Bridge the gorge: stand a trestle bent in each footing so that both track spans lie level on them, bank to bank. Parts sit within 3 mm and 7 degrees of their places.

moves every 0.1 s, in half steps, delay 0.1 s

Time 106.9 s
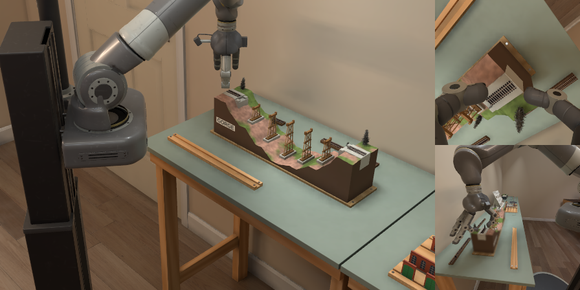C531 R503717708498599488512512599041t500466659i530622659m500530660r470624657e497603631

R473544524489548503500t500501499m500502500
R475544525490548506500i500504496r500501499
R476544523491542504500e509546537
R477546521494534503500
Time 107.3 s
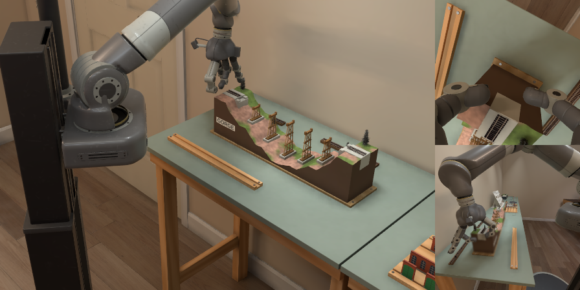C531 R497727714490598481547521586040t500467658i530622660m500530660r470625657e497612641

R479550518496520503500i500505496
R480556516499508502500
R483562514i500503497
R488564509
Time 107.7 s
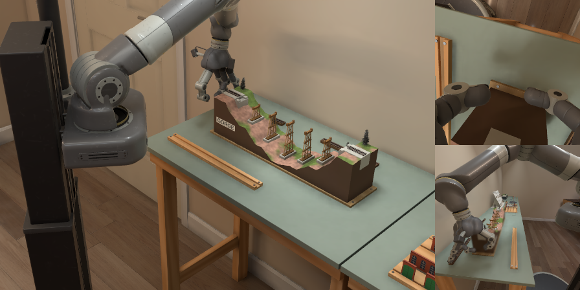C531 R492739718486597480557525578040t500467657i530625657m500530660r470625657e498622648

R495552504
R499534502
R500516500
hold
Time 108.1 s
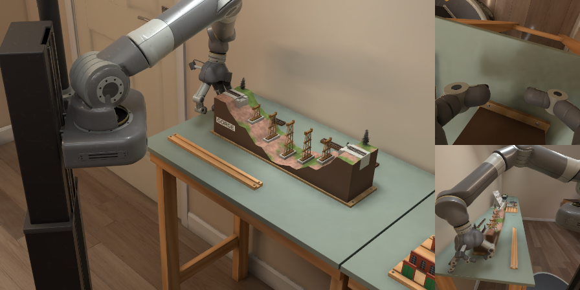C531 R491749719486597480557525578040t500467657i530625657m500531660r470625657e499626651

hold
hold
R506500506
R511498513
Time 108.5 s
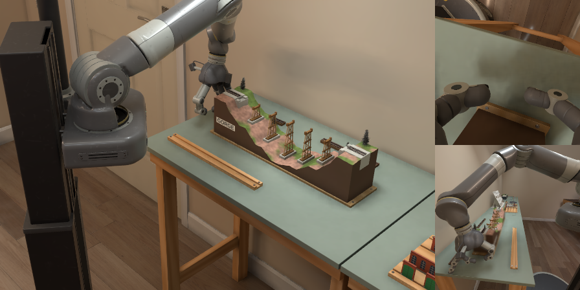C531 R491749719486597480557524578040t500467657i530625657m500531660r470625657e499627651

R514498519
R519500524
R524500527
R527500526e500526512
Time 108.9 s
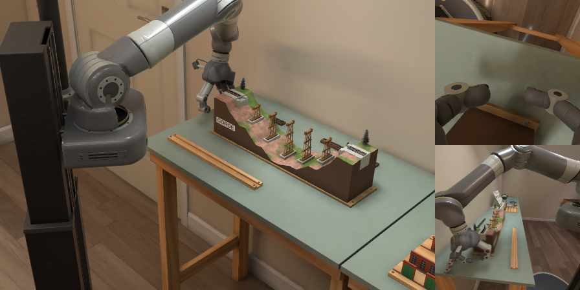C531 R494749723486597480557524578040t500467657i530625657m500531660r470625657e498629653

R528500524
R527500522
R522500519
R516500513
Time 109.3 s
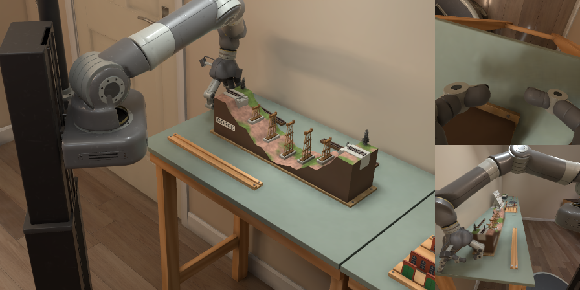C531 R501749729485597480557525578040t500467657i530625656m500531660r470625657e497635657

R511500506
hold
hold
hold
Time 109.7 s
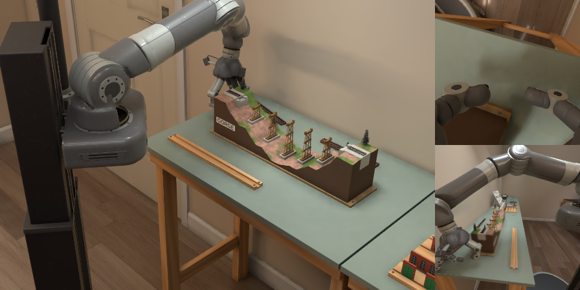C531 R503749730486597480557524578040t500467657i530625656m500531660r470625657e497636657

R500476500t500499500m500501500
R500452500
R503436499
R504432500
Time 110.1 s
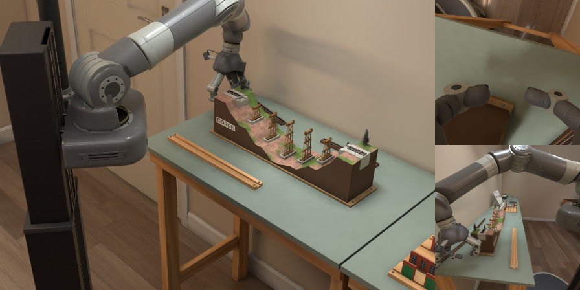C531 R503741730486597481557524578041t500467657i530625657m500531660r470625657e496630656

R508440502500496500500
R509452500500492500500
R509458500501484498500
R512458502504474497500
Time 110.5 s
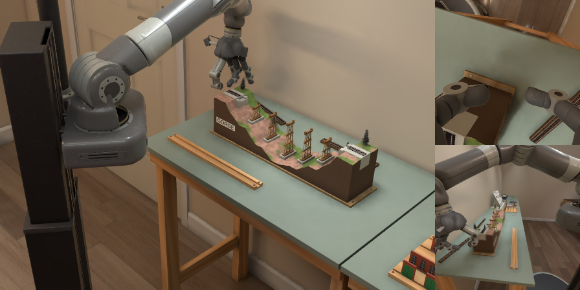C531 R505729731488597481552523582041t500467657i530625656m500531660r470625657e494624654

R515460502504464497500e498482492
R520460502505454498500
R521464503505450498500
R523468504505448498500
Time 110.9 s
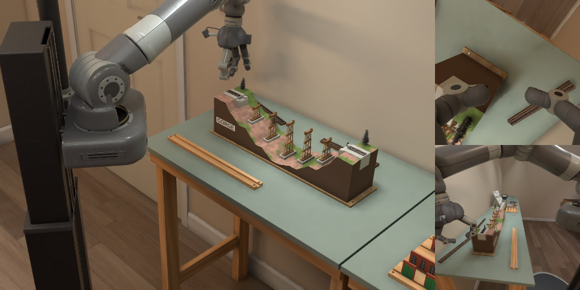C531 R509720731496598482522518596041t500467657i530625656m500531660r470625657e494619652

R527470506507448499500
R532474504507448499500
R538478502507448499500
R539482503506448501500
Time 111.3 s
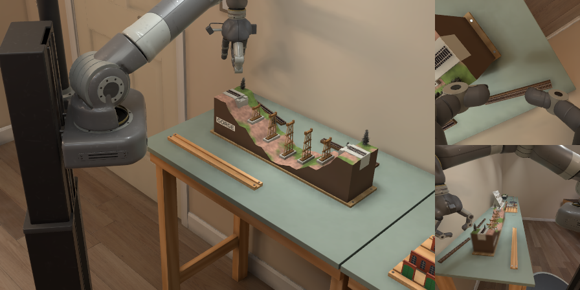C531 R517714732502599487482513597041t500467657i530625656m500531660r470625657e494616649

R540486506508448502500
R542492507508448502500e519510483
R543498505505448503500e520518484
R541502504505448503500
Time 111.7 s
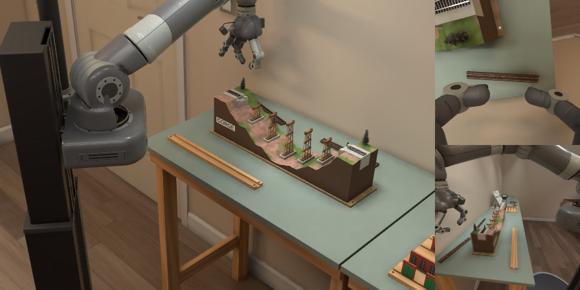C531 R526712734504600494444507582041t500467657i530625656m500531660r470625657e498618646

R541508504507448504500
R539516503506450506500
R538522505504450505500
R531528506503448506500
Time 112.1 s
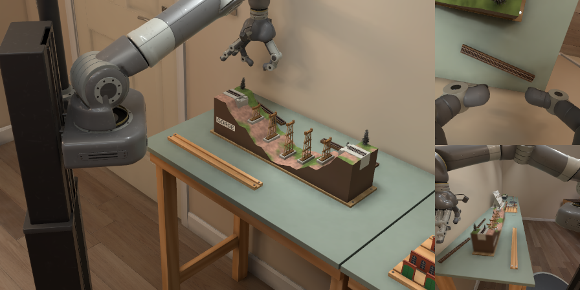C531 R535716735501600499416502554041t500467657i530625656m500531660r470625657e502624645

R525532505503446506500
R521536503503448506500
R517540502502454505500
R512542502503460504500
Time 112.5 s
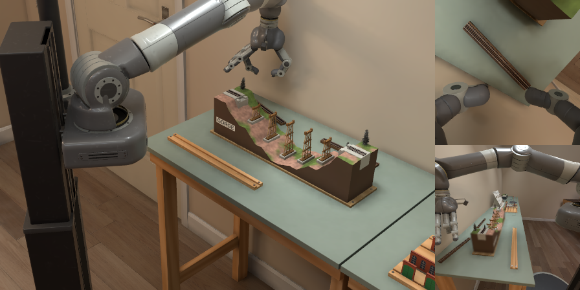C531 R539724736496600500402496518041t500467657i530625656m500531660r470625657e504632647

R508542502501470503500
R509542500501480503500e506538506
R506546501502490501500e507534504
R504550500e507532504
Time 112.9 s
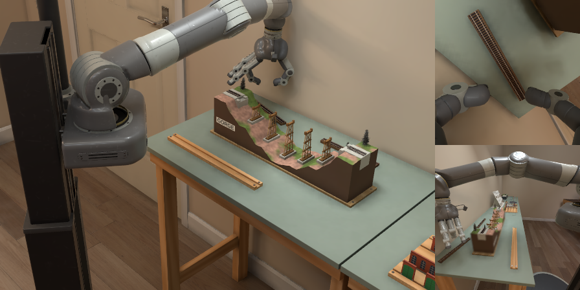C531 R541732736493600500400493501041t500467657i530625656m500531660r470625657e505639649

R503558499500500500500
R501566498
R498558499
R500538500
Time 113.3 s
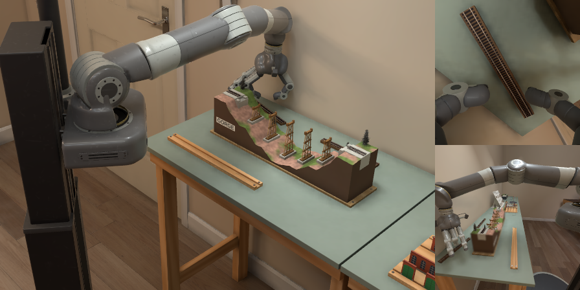C531 R541747736493600500400493500041t500467657i530625656m500531660r470625657e506649650

R500516500
R500504500
hold
hold
R500518500
